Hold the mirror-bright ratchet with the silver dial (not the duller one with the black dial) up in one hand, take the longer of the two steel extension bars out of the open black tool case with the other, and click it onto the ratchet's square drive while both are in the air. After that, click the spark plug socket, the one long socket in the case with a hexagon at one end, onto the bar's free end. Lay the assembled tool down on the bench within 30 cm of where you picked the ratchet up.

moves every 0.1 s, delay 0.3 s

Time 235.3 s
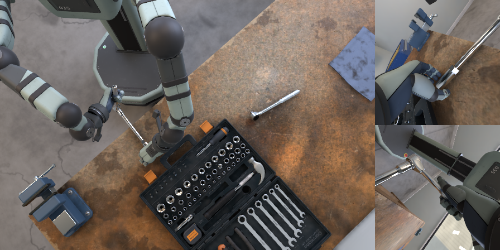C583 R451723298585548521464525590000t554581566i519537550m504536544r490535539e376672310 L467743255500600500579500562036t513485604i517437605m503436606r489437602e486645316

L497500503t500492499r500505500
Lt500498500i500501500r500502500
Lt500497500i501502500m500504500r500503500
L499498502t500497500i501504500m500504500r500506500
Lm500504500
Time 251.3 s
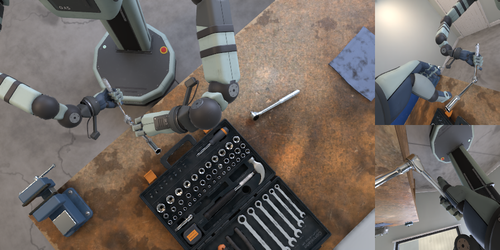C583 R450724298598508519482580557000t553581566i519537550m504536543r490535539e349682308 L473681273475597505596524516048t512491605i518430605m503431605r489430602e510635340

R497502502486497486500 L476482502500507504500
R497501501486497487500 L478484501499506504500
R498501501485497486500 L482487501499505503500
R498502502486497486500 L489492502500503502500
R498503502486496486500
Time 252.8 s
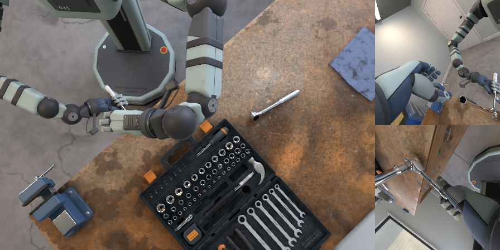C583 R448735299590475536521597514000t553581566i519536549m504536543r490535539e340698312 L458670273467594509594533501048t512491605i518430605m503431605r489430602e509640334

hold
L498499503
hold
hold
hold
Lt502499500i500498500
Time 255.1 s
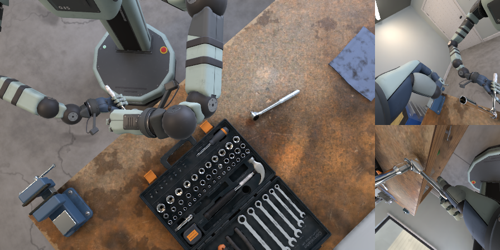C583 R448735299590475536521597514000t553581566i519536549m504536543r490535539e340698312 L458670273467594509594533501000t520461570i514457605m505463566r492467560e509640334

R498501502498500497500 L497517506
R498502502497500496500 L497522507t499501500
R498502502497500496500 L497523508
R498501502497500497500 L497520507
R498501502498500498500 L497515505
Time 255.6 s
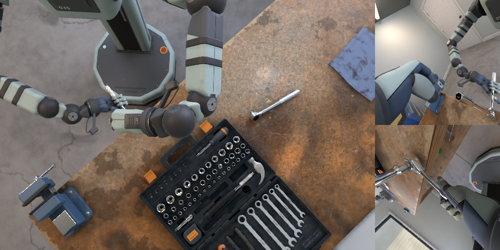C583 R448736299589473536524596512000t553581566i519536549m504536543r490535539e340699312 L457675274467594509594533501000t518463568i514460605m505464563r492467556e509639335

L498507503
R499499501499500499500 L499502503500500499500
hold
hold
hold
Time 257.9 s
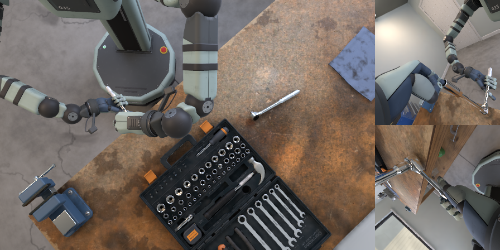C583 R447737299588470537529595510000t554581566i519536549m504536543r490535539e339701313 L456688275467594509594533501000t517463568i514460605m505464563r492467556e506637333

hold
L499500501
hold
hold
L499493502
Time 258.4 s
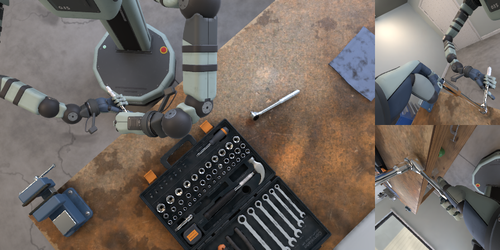C583 R447737299588470537529595510000t554581566i519536549m504536543r490535539e339701313 L456690275467594509594533501000t517463568i514460605m505464563r492467556e506637333

L499487502
L499484502
L499486503
L499491503
L498496502
hold
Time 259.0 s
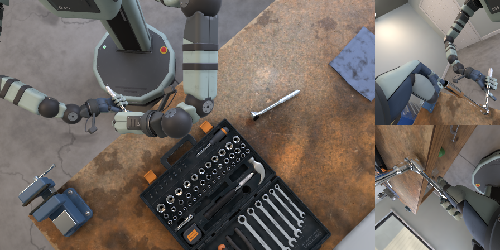C583 R447737299588470537529595510000t554581566i519536549m504536543r490535539e339701313 L456685275467594509595533501000t517463568i514460605m505464563r492467556e506637334

hold
Li500499500
Lt506494503i499487503m500500505r500500501
Lt518482507i499459502m498491526r500501513
Lt525470505i502436489m497455542r497479540
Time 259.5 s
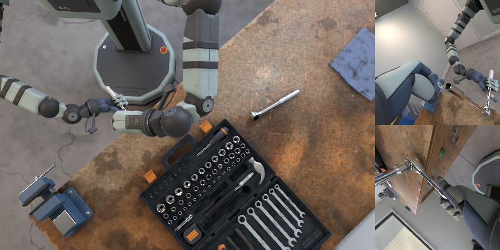C583 R447737299588470537529595510000t554581566i519536549m504536543r490535539e339701313 L456684275467594509595533501000t517463568i514460605m505464563r492467556e507637334

Lt524464497i508439478m498418524r495435539
Lt514465485i508459475m500418495r494418515
Lt503477487i507479481r496432486
Lt497487490i503492491
Lt497496497m501495495
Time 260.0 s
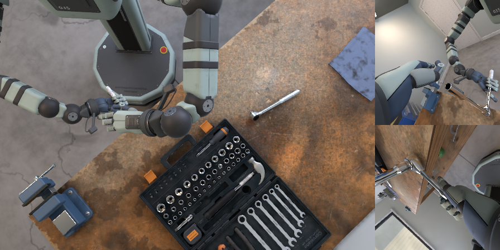C583 R447737299588470537529595510000t554581566i519536549m504536543r490535539e339701313 L456684275467594509595533501019t547430574i518393594m502403606r487428602e507637334

L499500502499500500500t498499500i501497497
L497506503499500502500t499500501m500499499r500499499
L494512504498500503500
L491520504497500505500i500499499
L489523505496500506500t501500500i500499499
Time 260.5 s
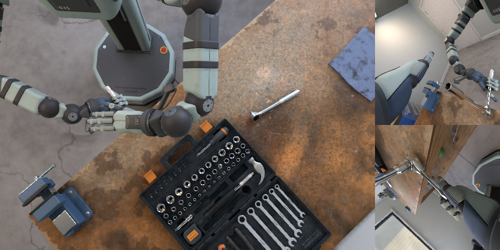C583 R447737299588470537529595510000t554581566i519536549m504536543r490535539e339701313 L456685275466594508594534501024t547413562i522381583m504371586r485379582e506637335

L489526505496500506500
L489525505496500506500i500499499
L491520505497500505500
L493515504498500504500
L496508503t499500500
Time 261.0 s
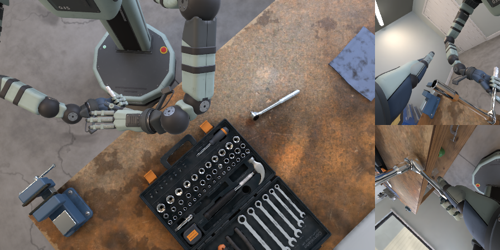C583 R447737299588470537529595510000t554581566i519536549m504536543r490535539e339701313 L451696276458591503591542499025t548413562i523379582m504371586r485378582e505638333

hold
hold
hold
hold
L498500502
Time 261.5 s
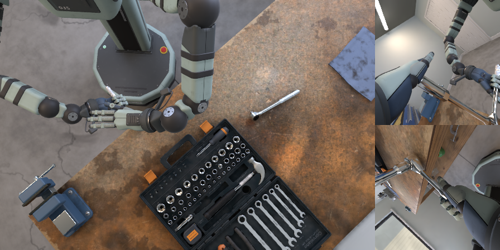C583 R447737299588470537529595510000t554581566i519536549m504536543r490535539e339701313 L449701277453588501588547498025t546413562i523379581m504371586r485378582e505640331

L498502503
L499504504
L499505503
L499504502
L499503502
L499503502
L499504502
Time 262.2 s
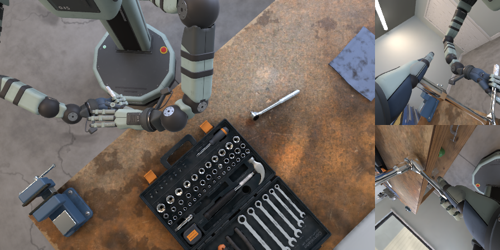C583 R447737299588470537529595510000t554581566i519536549m504536543r490535539e339701313 L449703278453588501588547498025t547413562i523379581m504371586r485378582e505640330

L499503502
L499503501
L499504501
L499499502
hold
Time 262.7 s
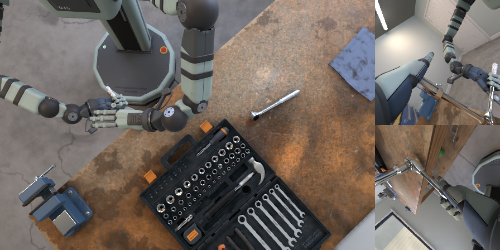C583 R447737299588470537529595510000t554581566i519536549m504536543r490535539e339701313 L449705278453588501588547498025t547413562i523379581m504371586r485378582e505641330

hold
hold
hold
hold
L498501501
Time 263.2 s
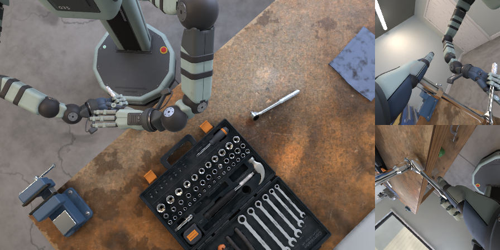C583 R447737299588470537529595510000t554581566i519536549m504536543r490535539e339701313 L449705278453588501588547498025t547413562i523379581m504371586r485378582e505640330

L498503501
L499505501
hold
L500506502
hold
L499506501
L499507501
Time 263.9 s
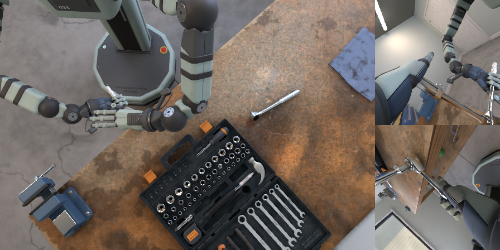C583 R447737299588470537529595510000t554581566i519536549m504536543r490535539e339701313 L449705278453588501588547498025t547413562i523379581m504371586r485378582e505641329

hold
L500507501501499500500
hold
hold
L500495501
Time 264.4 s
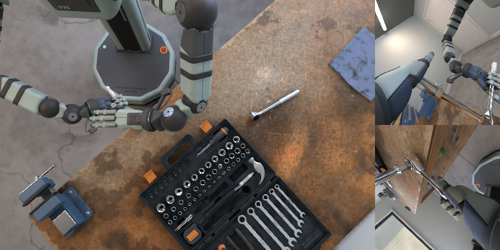C583 R447737299588470537529595510000t554581566i519536549m504536543r490535539e339701313 L449705278453589500588547497025t547413562i523379581m504371586r485378582e504640329

L501490501502499502500
L504489500505497506500
L509492499509495509500
L513495497512493511500
L514498496513493511500
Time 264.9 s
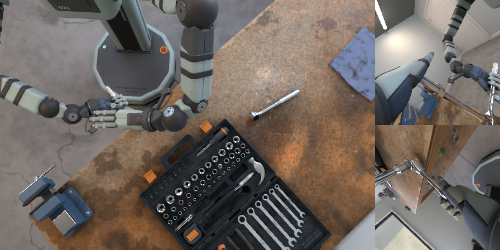C583 R447737299588470537529595510000t554581566i519536549m504536543r490535539e339701313 L449703278452588501588548500025t547413562i523379581m504371586r485378582e507641331

L514499496513493512500
L514500496513492512500
L514500496513492512500
L514500497513492512500
L514500497513492511500
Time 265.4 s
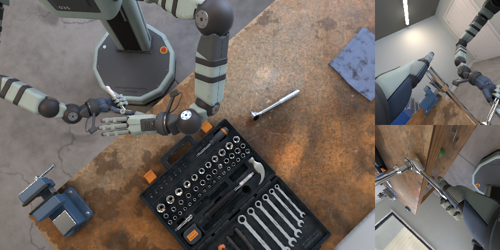C583 R447737299588470537529595510000t554581566i519536549m504536543r490535539e339701313 L456701275435575513576562522025t547413562i523379581m504371586r485378582e518655331

L513500497513492511500
L511501498513493512500
L508502498513493512500
L504503498512492512500
L499505499512492512500
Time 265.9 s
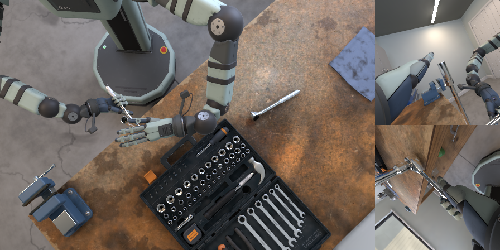C583 R447737299588470537529595510000t554581566i519536549m504536543r490535539e339701313 L462701273421558518559567545025t547413562i523379581m504371586r485378582e524666334

L496506500513493511500
L493507500513493511500
L492507499513492512500
L492508499513492512500
L492507500513492511500
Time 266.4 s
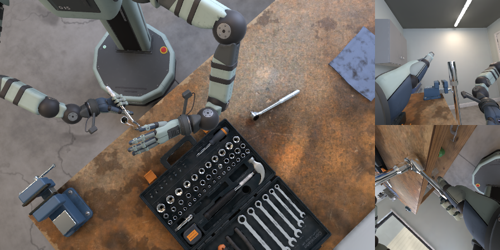C583 R447737299588470537529595510000t554581566i519536549m504536543r490535539e339701313 L463703271407533517535563570025t547413562i523379581m504371586r485378582e527675336

L492507500513493511500
L492508500513493512500
L492507500512492512500
L492507500512492511500
L492507501513493511500
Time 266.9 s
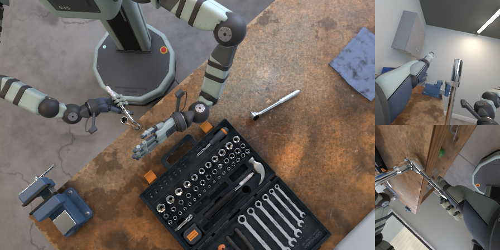C583 R447737299588470537529595510000t554581566i519536549m504536543r490535539e339701313 L460707270401509509512548587025t547413562i523379581m504371586r485378582e528680336

L491507501513493511500
L491507500513492512500
L491507500513492512500
L491507500513493511500
L490508502512493510500
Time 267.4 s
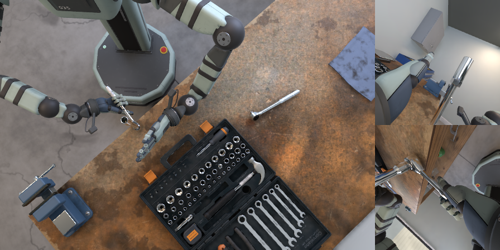C583 R447737299588470537529595510000t554581566i519536549m504536543r490535539e339701313 L456710269401488494491526596025t547413562i523379581m504371586r485378582e527685336

L489511503510494509500
L489513505506496506500
L489512506
L493507505
L499500501
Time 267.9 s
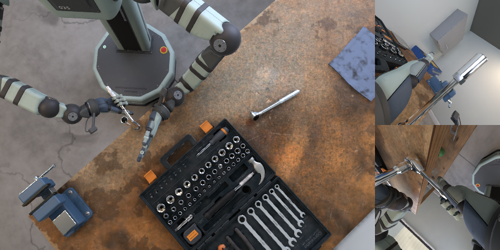C583 R447737299588470537529595510000t554581566i519536549m504536543r490535539e339701313 L452714268406473479477504597025t547413562i523379581m504371586r485378582e526688333

hold
L499500501
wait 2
Li500501500
Lt502501501i499512509m500506505r501502502
Lt504503502i498532513m500524514r502514510
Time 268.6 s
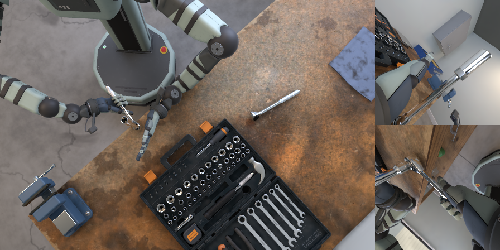C583 R447737299588470537529595510000t553581566i519536549m504536543r490535539e339701313 L451715269407472477476501597025t547413562i523379581m503371586r485378582e525690332

Lt505505503i497543507m500544512r503535514
Lt505504503i498538498m500547502r503544507
Lt505504502i499521495m500531496r502539496
Lr501522493
Lt501502501i500503498m500506497
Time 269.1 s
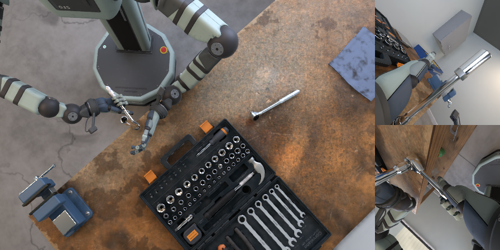C583 R447737299588470537529595510000t553581566i519536549m504536543r490535539e339701313 L451715269407472477476501597000t551417565i520423592m504414599r488412596e525690332

hold
R499496501 L499498501
R499491501 L499493501
R499484501 L499484501
R499476501 L499476502
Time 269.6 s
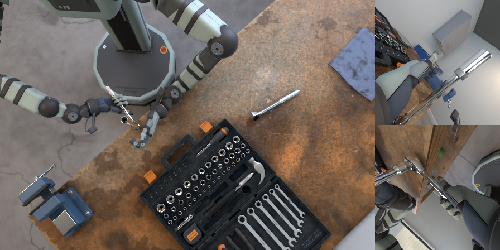C583 R447737300588470537529595510000t553581566i519536549m504536543r490535539e339701313 L451715269407472477476501597000t554420567i519432588m504429593r489434589e525690332

R499471502 L499471503
R500469502 L499470503
R500473502 L499474502
R499479500 L499480501
R499486500 L499487501
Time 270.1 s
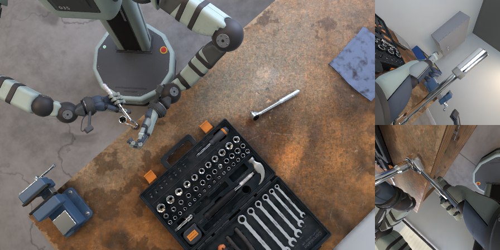C583 R447725300588470537528595510000t553581566i519537549m504536543r490535539e336695312 L451704269407472477476501597000t554420567i519432588m504430593r489434589e528683337

L499493501
R499497502
L499499502
hold
hold
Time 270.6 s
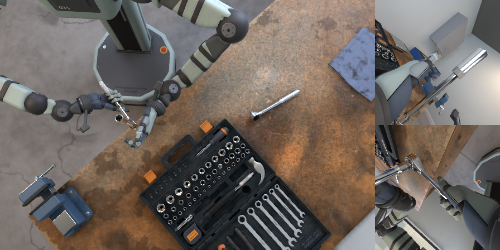C583 R447719299588470537529595510000t553581566i519537549m504536543r490535539e335692312 L451698268407472477476501597000t554420567i519432588m504430593r489434589e530680340

L495502505
L492505509501500501500
L489508512502500502500
L488508512
L488506513501501501500
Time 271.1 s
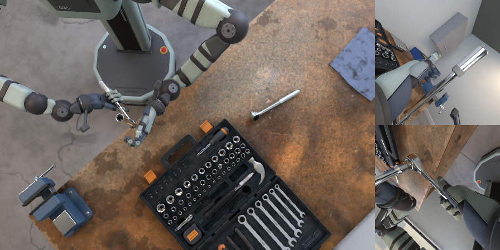C583 R447720299588470537529595510000t553581566i519537549m504536543r490535539e335692312 L449699270407471477476501597000t554420567i519432588m504430593r489434589e530681339

L489504513501501501500
L490502512
L492499510
L496498507
hold
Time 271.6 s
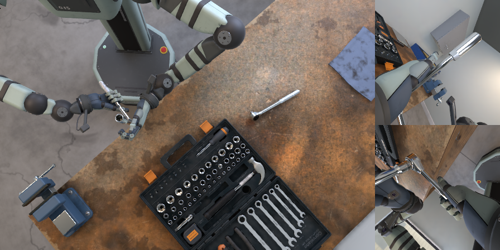C583 R447720299588470537529595510000t553581566i519537549m504536543r490535539e335692312 L444702276408470477476498597000t554420567i519432588m504430593r489434589e528684337

hold
R500498501498500500500 Li500504498m500505498r500505498
Li499511494m501512494r501512493
Li499511494m501512493
Li500510493m500511492r500510492
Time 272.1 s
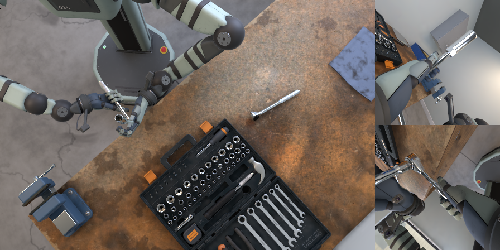C583 R447720299588470537529595510000t553581566i519537549m504536543r490535539e335692312 L444702277408470477476498597000t554420567i519432588m504430593r489434589e528684337

Li500508492m500509491r500508492
Li500507492m500508491r500508491
Li500506492m500507491r500506491
Li500505492m500506491r500505491
Li500505491m500506490r500499502
